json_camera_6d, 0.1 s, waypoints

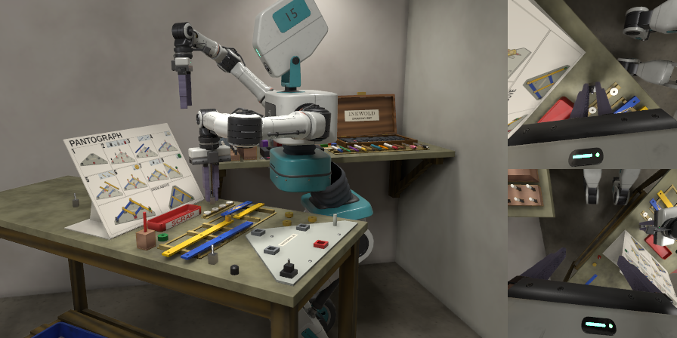R -251 -242 1640, 2 98 22, 2 22 -98, 128. L -139 92 1456, 2 98 22, 93 -10 36, 16. Base. Camera 435, -2 -98 -22
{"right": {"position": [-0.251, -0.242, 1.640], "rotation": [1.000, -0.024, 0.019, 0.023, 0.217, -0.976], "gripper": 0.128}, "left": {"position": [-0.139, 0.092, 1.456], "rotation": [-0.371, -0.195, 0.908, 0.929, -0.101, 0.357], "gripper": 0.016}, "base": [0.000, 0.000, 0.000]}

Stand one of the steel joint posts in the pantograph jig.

{"right": {"position": [-0.251, -0.242, 1.640], "rotation": [0.999, -0.025, 0.028, 0.033, 0.213, -0.977], "gripper": 0.128}, "left": {"position": [-0.127, 0.072, 1.429], "rotation": [-0.364, -0.192, 0.911, 0.931, -0.094, 0.352], "gripper": 0.000}, "base": [0.000, 0.000, 0.001]}
